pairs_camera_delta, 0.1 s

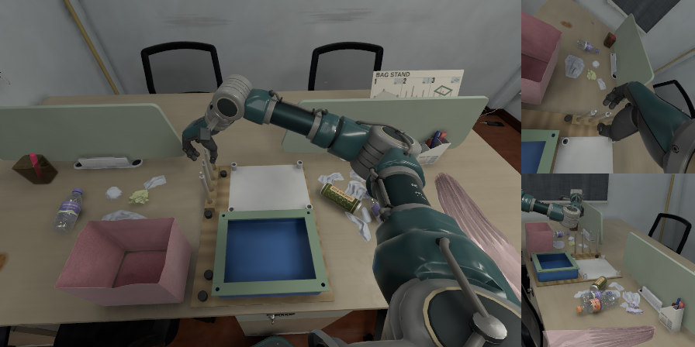R -159 -46 618, 0 65 76, -94 -25 22, 37, tips 15 21 124, 24 73 126, 6 73 125, -10 40 66, -22 39 60. Base. Head -24 49. Camera 1472, 0 -65 -76

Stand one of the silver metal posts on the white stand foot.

position x=-11 y=+1 z=+17 rotation rx=-0.1 ry=-6.1 rz=-7.0 grip=-4 thumb thumb_x=+0 thumb_y=+3 thumb_z=-1 index index_x=+0 index_y=-3 index_z=-1 middle middle_x=+1 middle_y=-3 middle_z=+0 ring ring_x=+0 ring_y=+0 ring_z=+0 little little_x=+0 little_y=+0 little_z=+0
